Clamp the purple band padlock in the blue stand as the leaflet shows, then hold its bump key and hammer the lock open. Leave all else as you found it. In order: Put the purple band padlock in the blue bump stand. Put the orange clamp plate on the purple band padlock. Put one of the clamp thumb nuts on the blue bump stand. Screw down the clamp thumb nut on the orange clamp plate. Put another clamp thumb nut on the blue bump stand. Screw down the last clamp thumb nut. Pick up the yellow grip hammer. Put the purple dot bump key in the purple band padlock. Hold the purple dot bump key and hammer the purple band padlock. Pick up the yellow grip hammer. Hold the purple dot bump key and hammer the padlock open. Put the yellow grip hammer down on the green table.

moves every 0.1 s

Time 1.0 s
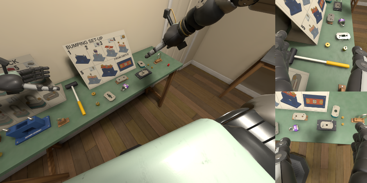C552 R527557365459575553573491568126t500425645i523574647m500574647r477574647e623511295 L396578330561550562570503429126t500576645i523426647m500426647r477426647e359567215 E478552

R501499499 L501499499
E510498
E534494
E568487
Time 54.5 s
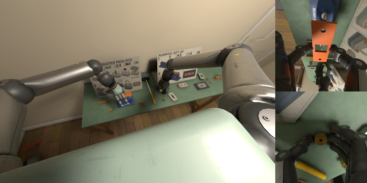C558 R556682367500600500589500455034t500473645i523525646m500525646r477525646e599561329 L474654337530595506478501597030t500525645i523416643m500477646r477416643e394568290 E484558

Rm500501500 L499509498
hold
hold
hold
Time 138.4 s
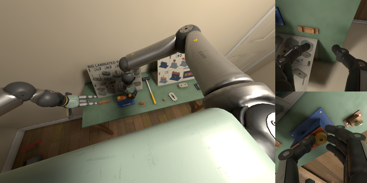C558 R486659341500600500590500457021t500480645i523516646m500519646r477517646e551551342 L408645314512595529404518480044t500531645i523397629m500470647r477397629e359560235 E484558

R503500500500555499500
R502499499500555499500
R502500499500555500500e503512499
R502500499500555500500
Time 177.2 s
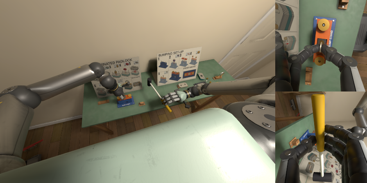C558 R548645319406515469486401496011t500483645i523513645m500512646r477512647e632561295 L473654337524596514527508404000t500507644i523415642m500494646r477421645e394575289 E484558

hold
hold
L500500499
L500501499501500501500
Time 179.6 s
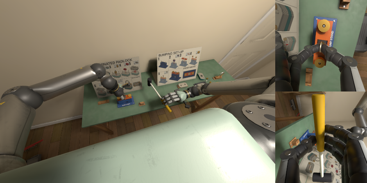C558 R548645319406515469486401496011t500483645i523514646m500512646r477512647e632561295 L474656338523596515527509404000t500507644i523415642m500494646r477421645e395576289 E484558

hold
L499499498e500496502
L499496498
L499495499m500532479
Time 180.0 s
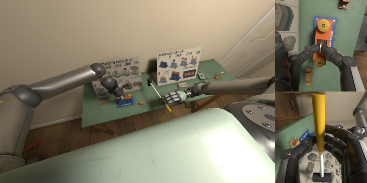C558 R548645319406515469486401496011t500483645i523514646m500512646r477512647e632561295 L474655337523596515527509404000t500507644i523415642m500494646r477421645e395574289 E484558

L500494499
Rt500523489m500483491
L499498499
hold
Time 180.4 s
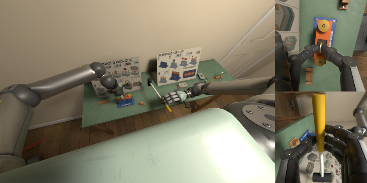C558 R548645319406515469486401496011t500483645i523514646m500513646r477512647e632561295 L474654337523596515527509404000t500507644i523415642m500494646r477421645e395574290 E484558

L499499499
hold
L499500498
L499501498
L498502499501500499500
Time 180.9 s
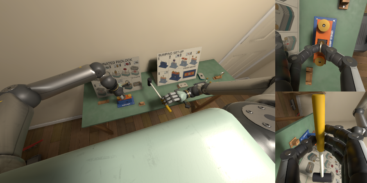C558 R548645319406515469486401496011t500483645i523514646m500513646r477512647e632561295 L474654337523596515527509404000t500507644i523415642m500494646r477421645e395574289 E484558

L498502499
L499501498
L500500497
L500499498
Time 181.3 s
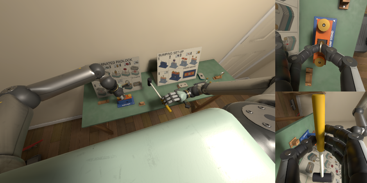C558 R548645319406515469486401496011t500483645i523514646m500513646r477512647e632561295 L474655337524596516527509404000t500507644i523414642m500494646r477421645e394575289 E484558

L499499500
L499500499
L500500497
L500500498
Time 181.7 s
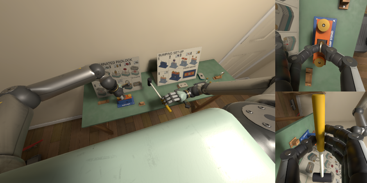C558 R548645319406515469486401496011t500483645i523514646m500513646r477512647e632561295 L474655337524596516527509404000t500507644i523414642m500494646r477421645e394575289 E484558

L499500500
L499500499
L499500497
L499500498
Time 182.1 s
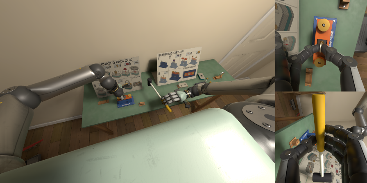C558 R548645319406515469486401496011t500483645i523514646m500513646r477512647e632561295 L474656337524596516527509404000t500507644i523414642m500494646r477421645e394575289 E484558

L499500500
L500500499
L500500497
L500501498
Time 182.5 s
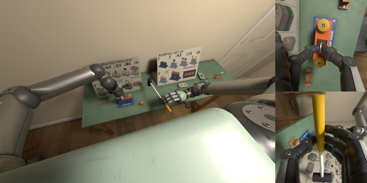C558 R548645319406515469486401496011t500483645i523514646m500513646r477512647e632561295 L474656337524596516527509404000t500507644i523414642m500494646r477421645e394575289 E484558

L499501499
hold
hold
L499499499
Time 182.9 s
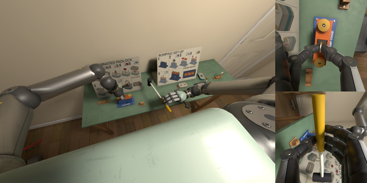C558 R548645319406515469486401496011t500483645i523514646m500513646r477512647e632561295 L474656337524596516527509404000t500507644i523414642m500494646r477421645e394575289 E484558

L499496499
L499494499
L499494498
hold
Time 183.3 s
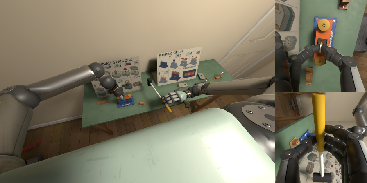C558 R548645319406515469486401496011t500483645i523514646m500513646r477512647e632561295 L473654337523596516527509404000t500507644i523414642m500494646r477421645e394574289 E484558

L500498499
hold
hold
L500501499500500501500
Rt500524489m500483493 L500502499
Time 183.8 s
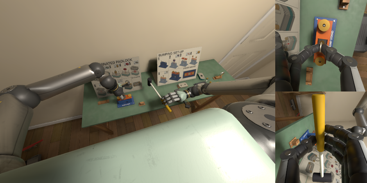C558 R548645319406515469486401496011t500483645i523514646m500513646r477512647e632561295 L474654337523596516527509404000t500507644i523414642m500494646r477421645e395574289 E484558

L499502499
L498502499
L498501498
L499500497
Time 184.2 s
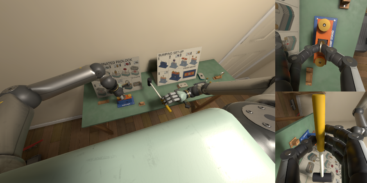C558 R548645319406515469486401496012t500483645i523514646m500513646r477512647e632561295 L473655337523596516527509404000t500507644i523414642m500494646r477421645e395575289 E484558

L499499498
L499499500
L499499499
L500500497
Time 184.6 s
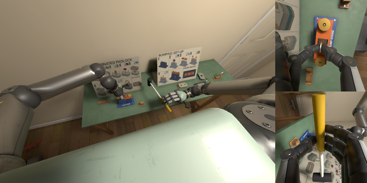C558 R548645319406515469486401496012t500483645i523514646m500513646r477512647e632561295 L473655337523596516527509404000t500507644i523414642m500494646r477421645e395575289 E484558

L500500498
L499500500
L499500499
hold
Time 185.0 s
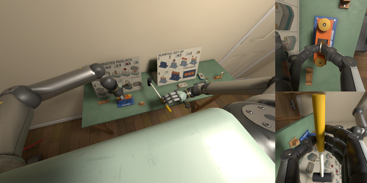C558 R548645319406515469486401496012t500483645i523514646m500513646r477512647e632561295 L473655337523596516527509404000t500507644i523414642m500494646r477421645e395575289 E484558

hold
L499500500
L500501499
L500501497
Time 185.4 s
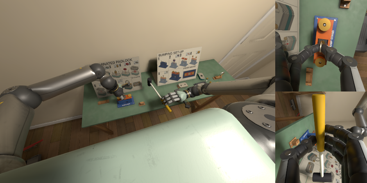C558 R548645319406515469486401496012t500483645i523514646m500513646r477512647e632561295 L473656337523596516527509404000t500507644i523414642m500494646r477421645e395575289 E484558

hold
L499500499
hold
hold
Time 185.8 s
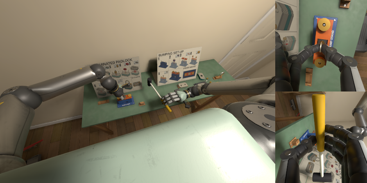C558 R548645319406515469486401496012t500483645i523514646m500513646r477512647e632561295 L473656337523596516527509404000t500507644i523414642m500494646r477421645e395576289 E484558

hold
L499501498
L499503498
L499503499
